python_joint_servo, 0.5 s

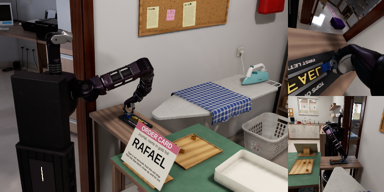R joints -48 126 5 100 -10 42 67, 401 -292 894, 0 -1 -100, 8 100 -1, 19, tips 13 24 105, 21 56 105, 6 56 105, -9 36 47, -18 35 43. Torso joints 649. Base. Camera -1348 -766 1805, 89 20 -40, 23 -97 3
arm.servo_j([-0.834, 2.196, 0.082, 1.741, -0.177, 0.731, 1.175])
arm.gripper.move(0.019)
arm.move_thumb(0.013, 0.024, 0.105)
arm.move_index(0.021, 0.056, 0.105)
arm.move_middle(0.006, 0.056, 0.105)
arm.move_ring(-0.009, 0.036, 0.047)
arm.move_little(-0.018, 0.035, 0.043)
torso.move(0.649)
base.move(0.000, 0.000, 0.000)

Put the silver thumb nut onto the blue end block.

arm.servo_j([-0.580, 2.137, -0.164, 2.174, 0.169, -0.189, 1.638])
arm.gripper.move(0.005)
arm.move_thumb(0.015, 0.039, 0.100)
arm.move_index(0.019, 0.048, 0.103)
arm.move_middle(0.005, 0.050, 0.103)
arm.move_little(-0.018, 0.034, 0.043)
